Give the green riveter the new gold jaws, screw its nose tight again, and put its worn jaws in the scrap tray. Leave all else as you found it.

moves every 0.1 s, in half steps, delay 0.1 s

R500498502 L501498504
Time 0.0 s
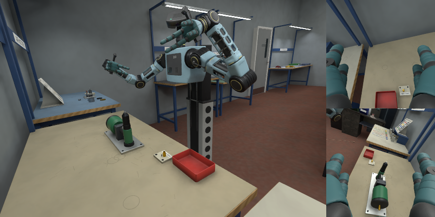C517 R425506515554513417424466445112t519434631i519566631m481566631r481434631e443538605 L511481409429534439446530579112t519566631i519434631m481434631r481566631e591527443

B502502505
B505508517
R502500500 B510516532
L504504491 B515524547
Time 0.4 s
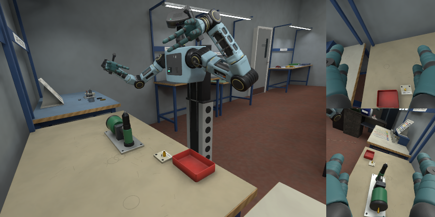C517 R425505512556513418425466443112t519434631i519566631m481566631r481434631e442538601 L513480408430534437445530578112t519566631i519434631m481434631r481566631e593526442

B518530559
B520534567
B521536571
B521535569
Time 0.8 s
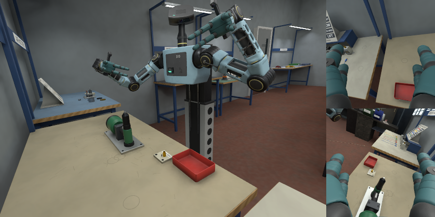C517 R435506473571513430437467430112t519434631i519566631m481566631r481434631e435538570 L541481388443534425431530566112t519566631i519434631m481434631r481566631e610527439

B519532563
B516527554
B512521541
B508512525
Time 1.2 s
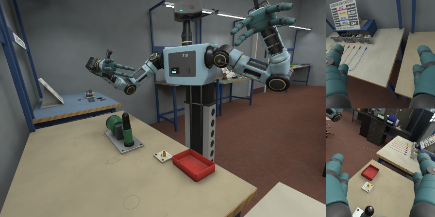C517 R451506440582513444450467420112t519434631i519566631m481566631r481434631e434538534 L571481375457534416420529553112t519566631i519434631m481434631r481566631e630527438

hold
hold
hold
hold
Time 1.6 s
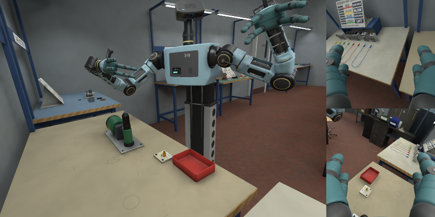C517 R453505436583513446453466419112t519434631i519566631m481566631r481434631e434538526 L575481375460534415419530550112t519566631i519434631m481434631r481566631e635526438

hold
hold
hold
hold
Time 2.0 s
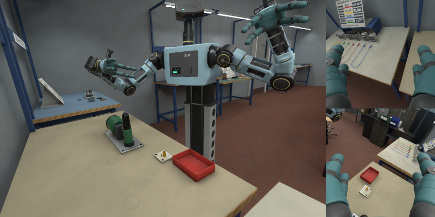C517 R454506435583513446453467419112t519434631i519566631m481566631r481434631e434538525 L575481374460534415419529550112t519566631i519434631m481434631r481566631e635527438

R499502504506502501500t500502500i500498500m500498500r500502500
R499506502516502500500t500512500i500488500m500488500r500512500
R498514500533504501500
R498520500548508501500t500511500i500489500m500489500r500511500
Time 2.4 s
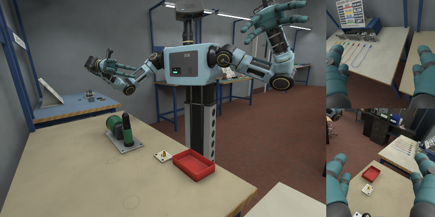C517 R453506436583515446452469418107t519438632i519562632m481562632r481438632e434537526 L575481374460534415419530550112t519566631i519434631m481434631r481566631e635527438

R498526500562514502500t500511499i500490499m500490499r500510499
R496532501575522503500t500511500i500489500m500489500r500511500
R496536499581528504500t500511500i500489500m500489500r500511500
R496538499583534505500t500512500i500488500m500488500r500512500
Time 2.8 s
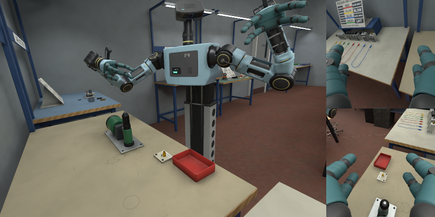C517 R453512435578538450444503417075t519456631i519546631m481546631r481454631e430532526 L575481374460534415419530550112t519566631i519434631m481434631r481566631e635527438

R496538499582540508500t500512500i500489500m500489500r500511500
R496538499580544510500t500511500i500489500m500489500r500511500
R496538499576548511500t500505500i500490500m500490500r500510500
R498538499573552514500t500504500i500495500m500495500r500505500
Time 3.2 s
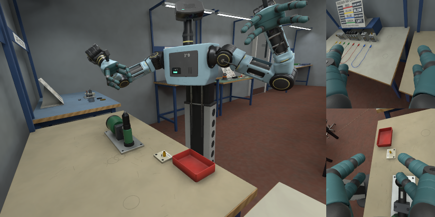C517 R452520434564564458426537443048t519470631i519534631m481534631r481466631e426523524 L575481374460534415419530550112t519566631i519434631m481434631r481566631e635527438

R498538499569558515500t500503499i500497499m500497499r500503499
R498538499564560518500t500509498i500489497m500489497r500511497
R497536497558560519500t500501500i500498500m500498500r500502500
R500534498552558521500t500498501
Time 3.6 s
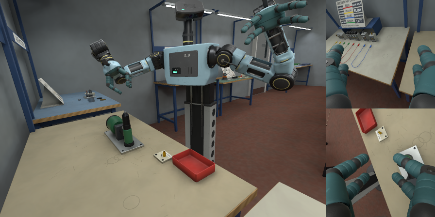C517 R451527434545584471411544489033t519476630i519525630m481525630r481475630e426517519 L575481374460534415419530550112t519566631i519434631m481434631r481566631e635527438

R498532499546558522500
R500530498538556522500
R500528498532552523500e506468472
R500526500528548522500e504462474
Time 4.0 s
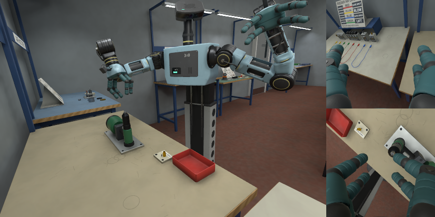C517 R450533433525595483410530531039t519472631i519527631m481527631r481473631e427513512 L575481374460534415419530550112t519566631i519434631m481434631r481566631e635527438

R498522500523544521500
R498520500521540518500e509474475
R498520500518536516500e509476477
R498518500514532517500e509476477
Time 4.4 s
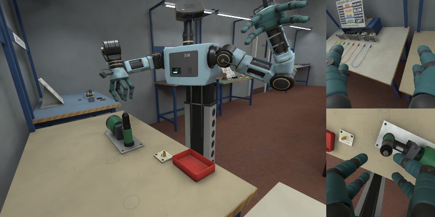C517 R450537433512599492417514554039t519472631i519528631m481527631r481472631e428507508 L575481374460534415419530550112t519566631i519434631m481434631r481566631e635527438

R500514502512528516500
R500510502507522513500
R500506502504512507500
R499502502501506504500
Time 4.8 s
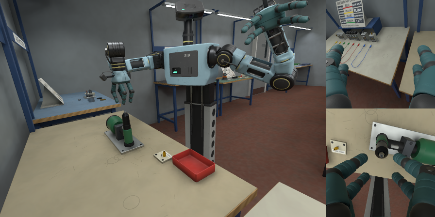C517 R449540433501600499429501570039t519472631i519528631m481527631r481472631e430504505 L575481374460534415419530550112t519566631i519434631m481434631r481566631e635527438

hold
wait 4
R501500504
R501500506
hold
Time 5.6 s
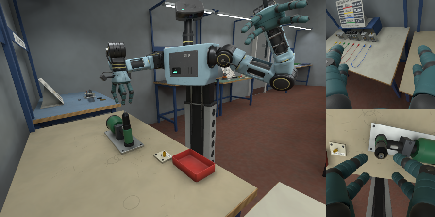C517 R449541433500600499430500571039t519472631i519528631m481527631r481472631e430504505 L575481374460534415419530550112t519566631i519434631m481434631r481566631e635527438

hold
hold
R499508504t500505500i500496500m500496500r500504500
R499520504502500500500t500507498i500489497m500489497r500511497
R499542504t500503500i500496500m500496500r500504500
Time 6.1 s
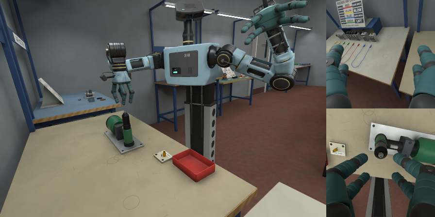C517 R449541433500600499430500571037t519473631i519527631m481527631r481473631e430505505 L575481374460534415419530550112t519566631i519434631m481434631r481566631e635527438

R499562504t500508498i500488497m500488497r500512497
R499578504t500499501i500502501m500502501r500498501
R499584504
R501584504
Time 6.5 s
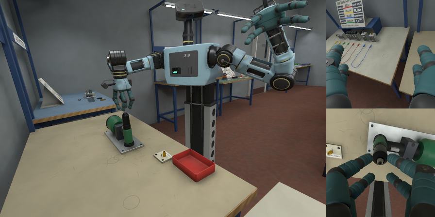C517 R449551433500600501430500571021t519481630i519518630m481517630r481482630e430509506 L575481374460534415419530550112t519566631i519434631m481434631r481566631e635527438

R501580504
R501568504
R501552504e503516503
R499538502
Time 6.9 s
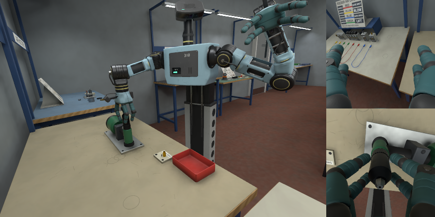C517 R449565433500600501430499571029t519477631i519522631m481522631r481478631e431515507 L575481374460534415419530550112t519566631i519434631m481434631r481566631e635527438

R499528502
R499516502
hold
hold
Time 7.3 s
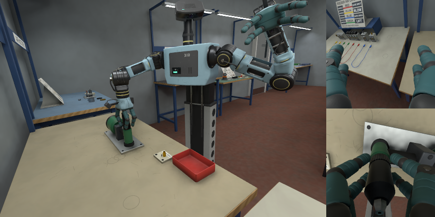C517 R449571433500600501430500571029t519477631i519523631m481523631r481477631e431517508 L575481374460534415419530550112t519566631i519434631m481434631r481566631e635527438

hold
Rt500505500i500495500m500495500r500505500
R501500504500498500500
Rt500506500i500495500r500505500
Rt500503500i500495500m500495500r500505500
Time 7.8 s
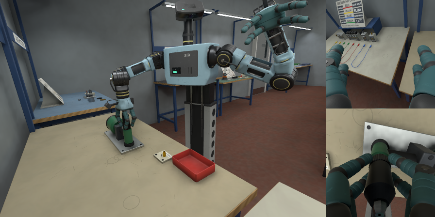C517 R449571433500600500429500571023t519480631i519520631m481519631r481481631e431517508 L575481374460534415419530550112t519566631i519434631m481434631r481566631e635527438

R499498502500498500500t500500499i500495500m500495500r500505500
Ri500501500r500505500
R499498502500496500500i500501500m500495500r500505500
R501500504498494500500m500495500r500506500
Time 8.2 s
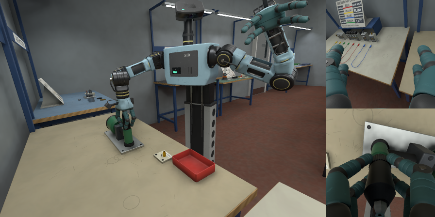C517 R449571433500600501428500570021t519481631i519518631m481514631r481485631e431517508 L575481374460534415419530550112t519566631i519434631m481434631r481566631e635527438

R499500504498488500500t500500501m500499500r500506500
R499500504500482500500t500499500m500501499r500507499
R499500502500468500500m500501500r500508499
R499500502500452500500t500501500i500499500m500499500r500504499
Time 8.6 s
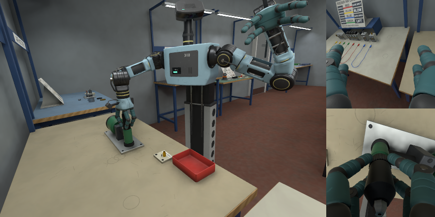C517 R449571434500600500423500564022t519480631i519518631m481513631r481488632e431517508 L575481374460534415419530550112t519566631i519434631m481434631r481566631e635527438

R499498502500434500500t500507498i500489496m500489496r500513494
R499498502500418500500t500514495i500479491m500480491r500522488
R498498500500394498500t500517493i500473487m500476487r500528484e497486497
R498498500500372498500t499515494m500481489r500523487
